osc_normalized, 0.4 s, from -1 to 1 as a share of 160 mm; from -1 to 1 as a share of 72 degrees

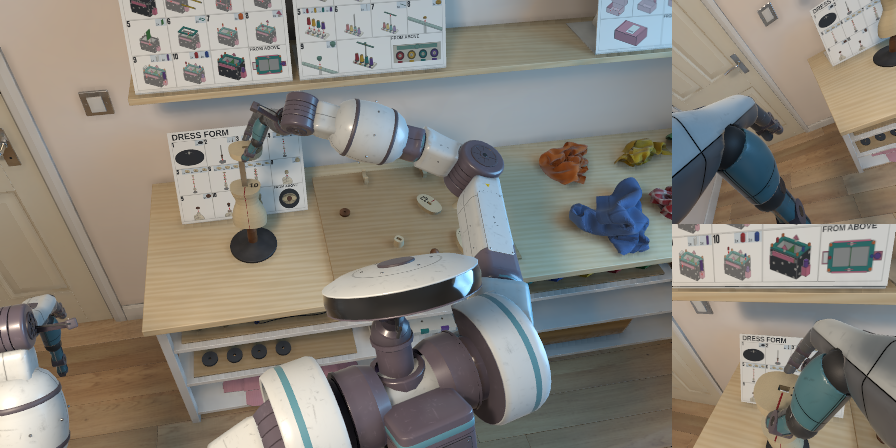R 861 66 1209, 15 55 -83, 96 -29 -2, 39, tips 22 17 153, 21 97 154, 9 55 78. L 504 597 1105, 0 0 -100, -100 0 0, 119, tips 22 14 152, 30 -130 154, 6 -130 154. Base. Camera -305 301 2150, 63 -27 -73, -38 -92 1

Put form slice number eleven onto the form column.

[0.041, 0.082, -0.104, 0.000, 0.000, 0.000, 0.60, 0.000, 0.000, 0.000, 0.000, 0.000, 0.000, 0.000, 0.000, 0.000, 0.000, 0.000, 0.000, 0.000, 0.000, 0.000, -1.00, 0.000, 0.000, 0.000, 0.000, 0.000, 0.000, 0.000, 0.000, 0.000, 0.000, 0.000, 0.000]
